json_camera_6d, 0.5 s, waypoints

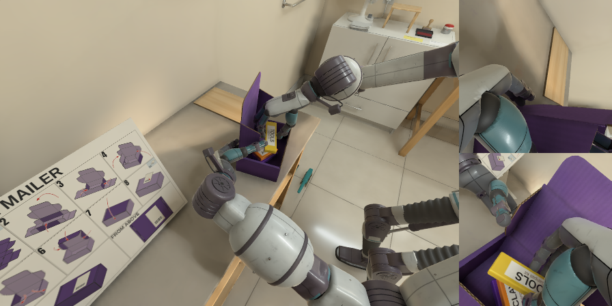R 143 -68 748, -12 65 75, -99 -17 -1, 35, tips 21 30 153, 30 85 154, 5 85 154. L 59 -28 714, 75 -48 45, 53 4 -85, 119, tips 22 14 152, 30 -129 154, 6 -130 155. Base. Camera 1416, 2 -68 -74
{"right": {"position": [0.143, -0.068, 0.748], "rotation": [-0.117, 0.745, -0.657, -0.986, -0.166, -0.013], "gripper": 0.035, "thumb": [0.021, 0.030, 0.153], "index": [0.030, 0.085, 0.154], "middle": [0.005, 0.085, 0.154]}, "left": {"position": [0.059, -0.028, 0.714], "rotation": [-0.393, -0.875, -0.281, 0.529, 0.035, -0.848], "gripper": 0.119, "thumb": [0.022, 0.014, 0.152], "index": [0.030, -0.129, 0.154], "middle": [0.006, -0.130, 0.155]}, "base": [0.000, 0.000, 0.000]}

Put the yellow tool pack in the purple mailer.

{"right": {"position": [0.134, -0.055, 0.763], "rotation": [-0.147, 0.740, -0.656, -0.987, -0.158, 0.043], "gripper": 0.020, "thumb": [0.022, 0.046, 0.150], "index": [0.030, 0.076, 0.152], "middle": [0.006, 0.079, 0.152]}, "left": {"position": [0.059, -0.028, 0.714], "rotation": [-0.393, -0.875, -0.282, 0.529, 0.035, -0.848], "gripper": 0.119, "thumb": [0.022, 0.014, 0.152], "index": [0.030, -0.129, 0.154], "middle": [0.006, -0.130, 0.155]}, "base": [0.000, 0.000, 0.000]}
